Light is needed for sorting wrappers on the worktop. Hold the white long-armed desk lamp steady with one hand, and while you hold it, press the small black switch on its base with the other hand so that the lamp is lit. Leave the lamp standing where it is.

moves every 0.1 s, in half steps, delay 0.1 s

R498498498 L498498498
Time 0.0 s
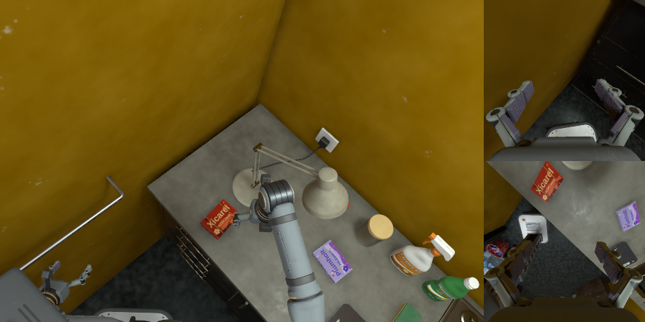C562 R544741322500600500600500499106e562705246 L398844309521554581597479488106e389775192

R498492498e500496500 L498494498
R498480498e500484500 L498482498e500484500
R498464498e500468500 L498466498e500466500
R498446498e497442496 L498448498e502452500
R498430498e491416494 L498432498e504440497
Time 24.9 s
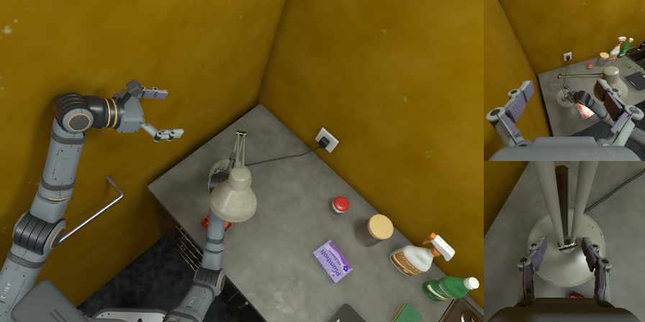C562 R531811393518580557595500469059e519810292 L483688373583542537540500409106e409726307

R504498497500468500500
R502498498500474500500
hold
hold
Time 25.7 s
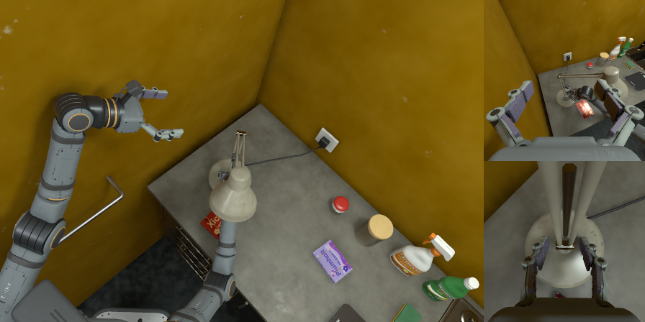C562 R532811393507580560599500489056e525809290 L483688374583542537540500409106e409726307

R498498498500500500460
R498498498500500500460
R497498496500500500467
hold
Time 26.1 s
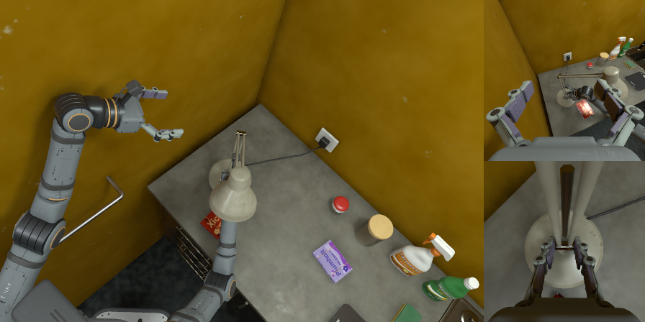C562 R533811393507580560599500489031e525809290 L483688373583542537540500409106e409726307

R497494496
R497490496
R498486498
R498484498
hold
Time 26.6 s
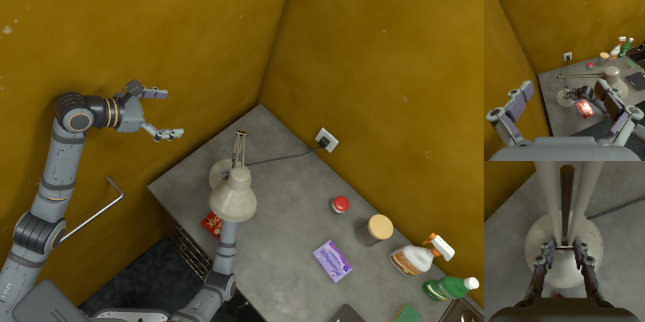C562 R533811393507581559599500488031e525808291 L484688374583542537540500409106e409726307

R495484497
hold
hold
hold
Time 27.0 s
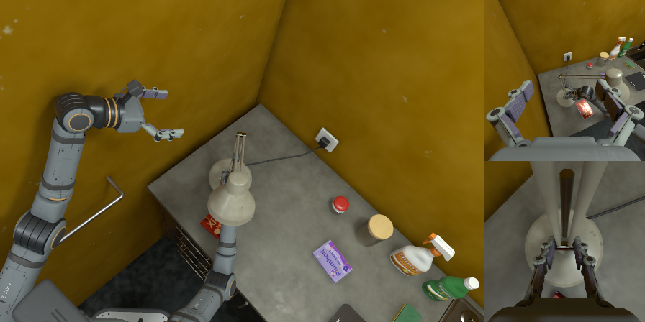C562 R533810393507580559599500488031e525808291 L484688373583542537540500409106e409726307

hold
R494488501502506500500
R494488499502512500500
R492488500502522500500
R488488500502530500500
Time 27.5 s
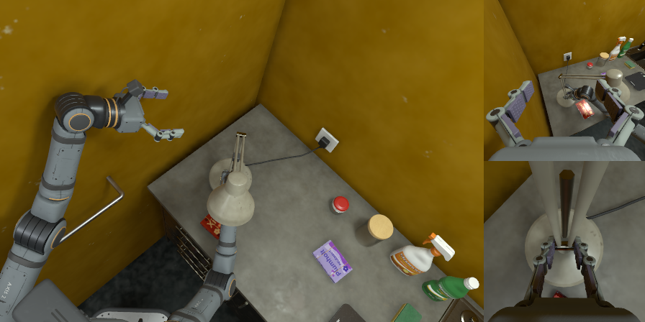C562 R533811393508581558599500486031e524808291 L484688374583542537540500409106e409726307

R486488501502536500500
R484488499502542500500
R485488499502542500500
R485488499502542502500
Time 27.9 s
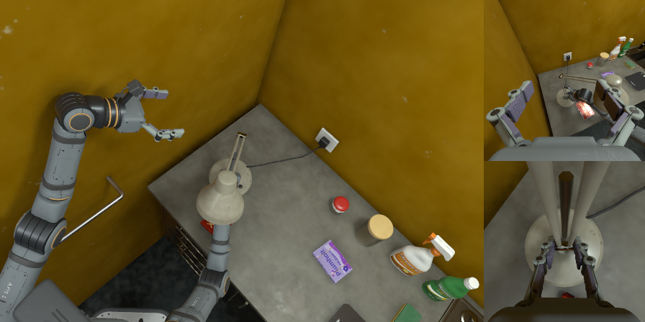C562 R533810393518580556595499470031e519810293 L484688374583542537540500409106e409726307

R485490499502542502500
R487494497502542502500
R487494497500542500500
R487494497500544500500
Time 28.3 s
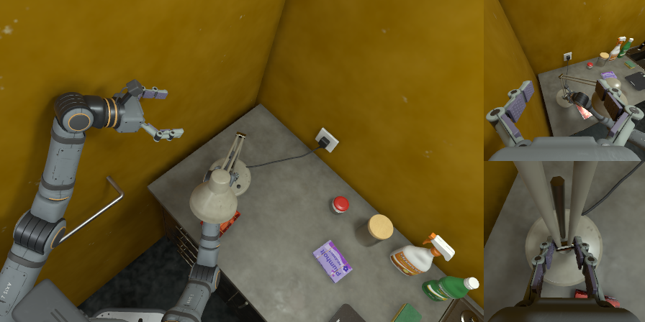C562 R531810393532580551585500448035e509810298 L483688374583542537540500409106e409726307

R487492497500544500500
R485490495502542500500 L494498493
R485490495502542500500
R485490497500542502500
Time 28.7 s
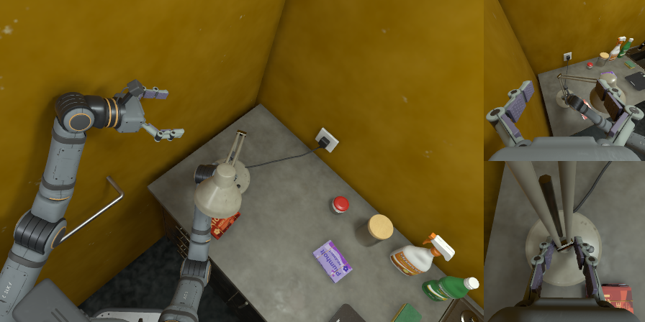C562 R530810393543580542571499430036e502808301 L484688374583542537540500409106e409726307

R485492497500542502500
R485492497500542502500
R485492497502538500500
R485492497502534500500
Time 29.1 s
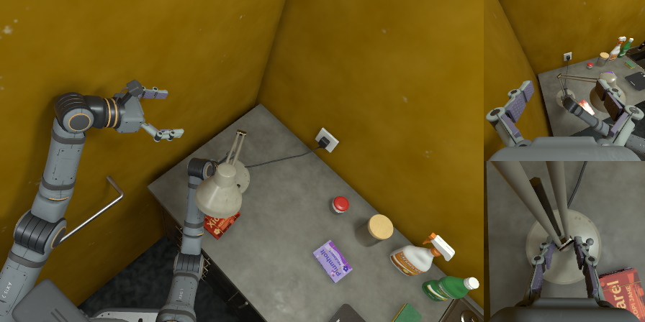C562 R530810393551580532554499416035e497805305 L483688374583542537540500409106e409726307

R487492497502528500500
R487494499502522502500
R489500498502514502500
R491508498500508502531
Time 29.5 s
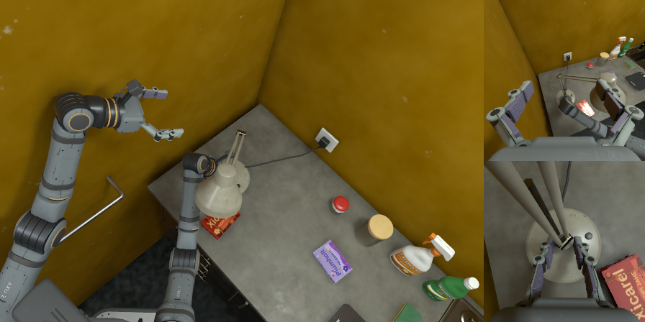C562 R529810393556580524540499408033e494802307 L483688374583542537540500409106e409726307

hold
R493510497
hold
R500500498
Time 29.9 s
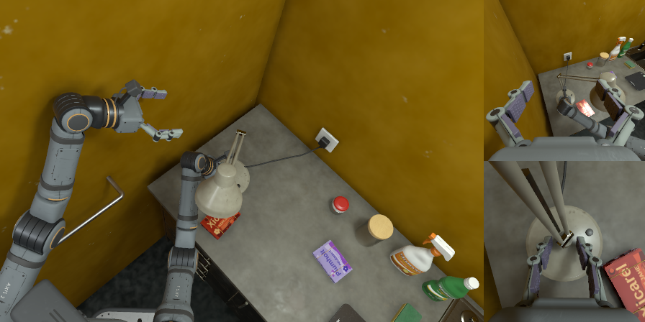C562 R528811393556580523538500408051e494802307 L483688373583542537540500409106e409726307

hold
hold
hold
hold
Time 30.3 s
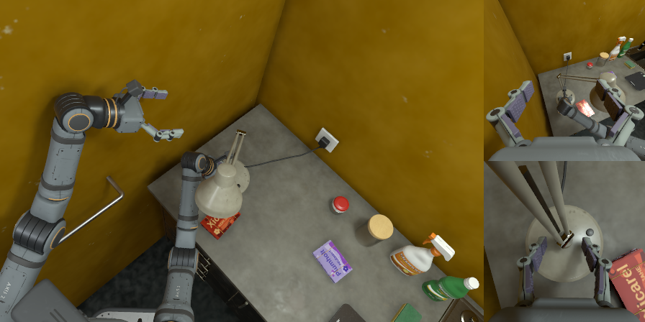C562 R528811393555580523538500408065e494802307 L483688373583542537540500408106e409726307

R498498498500492500507
R500496498500484500511
R502496498502472500500
R502496498502462500500
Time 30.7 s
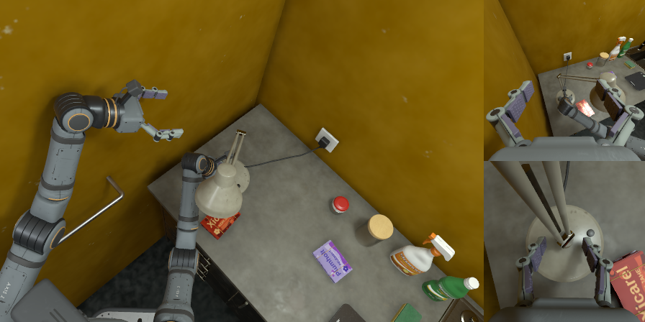C562 R528811393554580526544500410075e495803306 L483688374583542537540500409106e409726307

R502496498500454500500
R502498498500450500500
R504498499500448500500
R504498499500448500500
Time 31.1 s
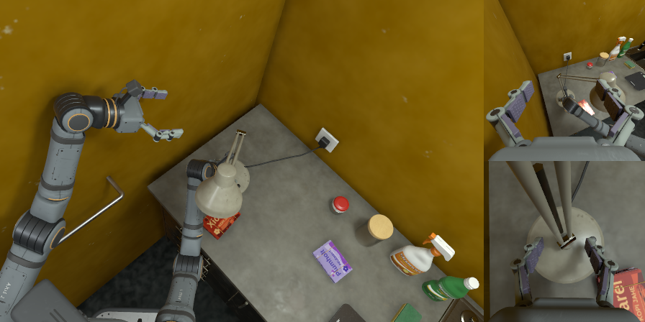C562 R529811393547580537563500422076e498807303 L483688373583542537540500408106e409726307

R504496499502448500500
R504496499500448500492
R504498497500448500500
R504498499500448500484
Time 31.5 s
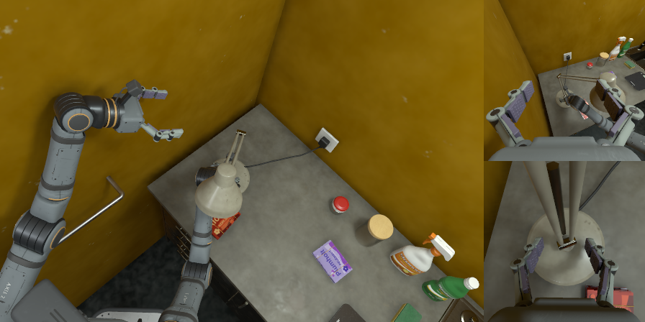C562 R530811394533580550584500445074e508811297 L483688373583542537540500408106e409726307

R504498499500452500500
R504498499502456500490
R502498498502464500500
R502498498500472500500
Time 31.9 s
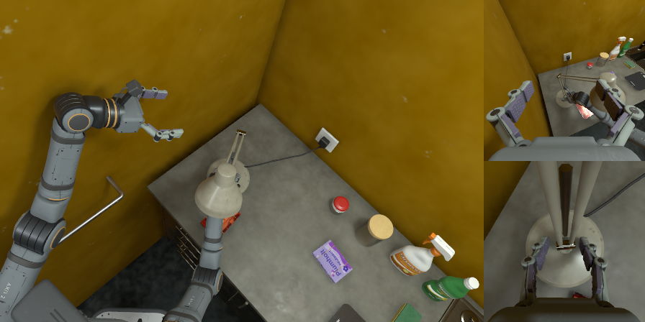C562 R530811394520580557594500467056e516811294 L483688374583542537540500409106e409726307

R500498498500482500500
hold
hold
R498498498500500500460
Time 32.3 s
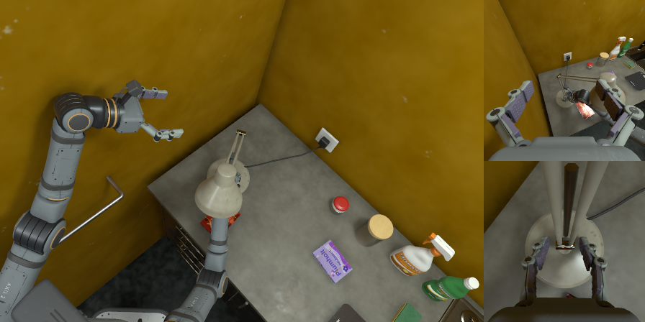C562 R531811394516580558597500475056e519810293 L483688374583542537540500409106e409726307

R498496498500500500460
R498496498500500500460
R499496496500500500460
R499498496500500500460
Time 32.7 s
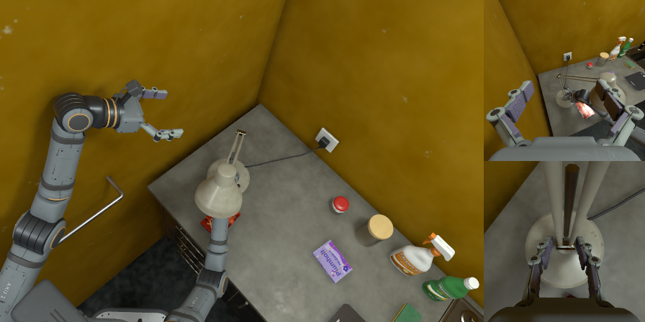C562 R530811394515580558597500475037e519810293 L483688374583542537540500409106e409726307

R495498497500500502468
R495496497
R495492497
R496488499
R497486507500506500500
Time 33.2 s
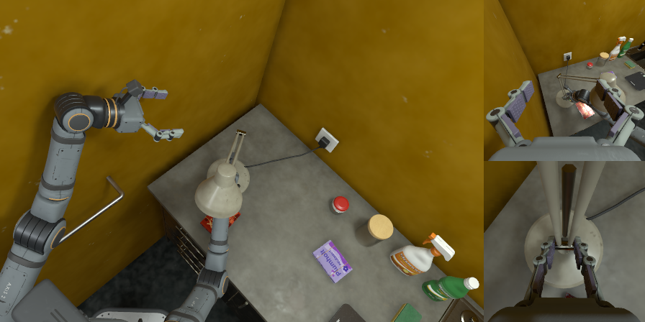C562 R531811394516580558597500474031e519810293 L483688374583542537540500409106e409726307

R499484515502510500500
R500484531502518500500
R501484543504524499500
R505486552502530500500
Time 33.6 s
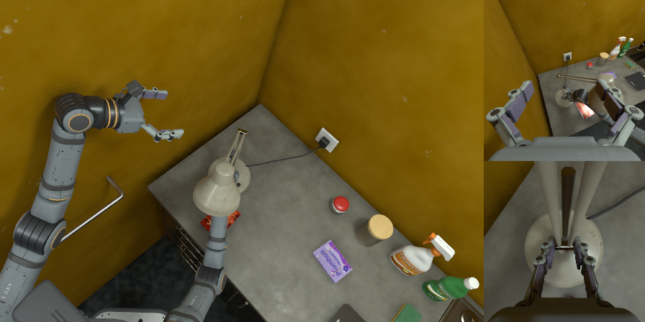C562 R532811396519581556595500469031e517809295 L484688373583542537540500409106e409726307

R507486554504534499500
R512486549504536499500
R514484538506538499500
R515484525504536499500
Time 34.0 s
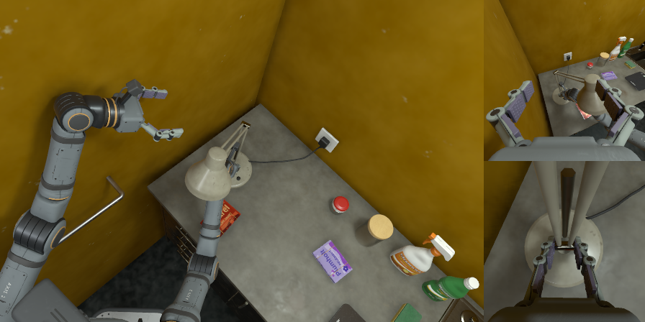C562 R534811405529581551587499451031e509802304 L483688374583542537541500409106e409726307

R515484513504532499500
R513486503504526499500
R509486496504520499500
R505488495504514499500
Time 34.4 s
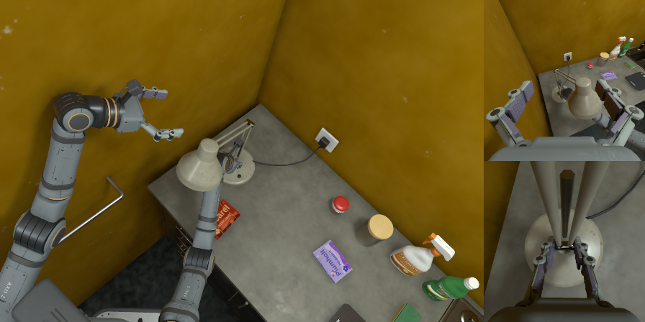C562 R536810407537581547579499439031e507800307 L483688374583542537540500409106e409726307

hold
hold
hold
hold
R499490496502506500500
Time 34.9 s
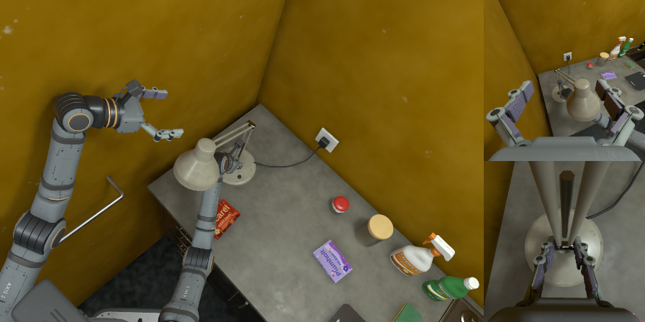C562 R537810406539580545577500436031e506799307 L483688374583542537540500409106e409726307

R500490492502512500500
R500490482502522500500
R495490475502528500500
R484492464500532500500
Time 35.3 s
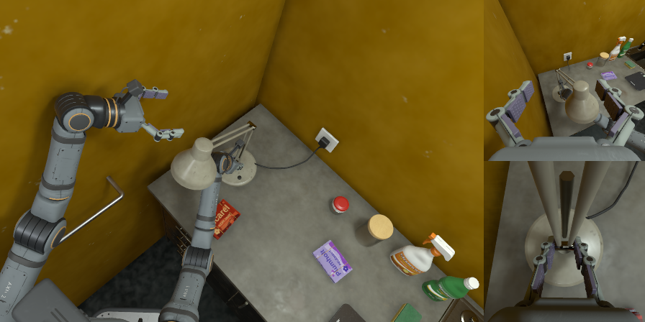C562 R537810405542580543572500431031e505799307 L484688374583542537540500409106e409726307

R473494457500534500500
R461498451498534502500
R455500452498534502500 L493498493
R454502456499530504500
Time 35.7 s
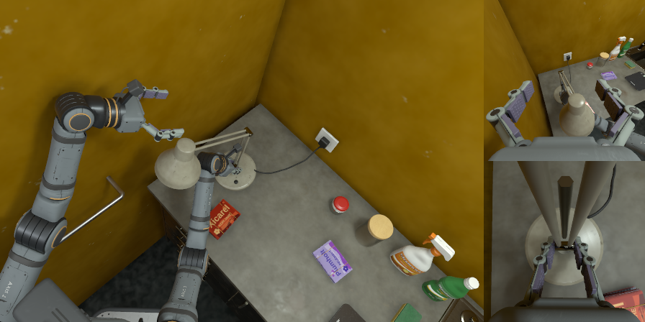C562 R535809400550579536559499419031e502801307 L484688374583542537540500409106e409726307

R455504460499528504500
R461510467499522504500
R466514472499518504533
hold
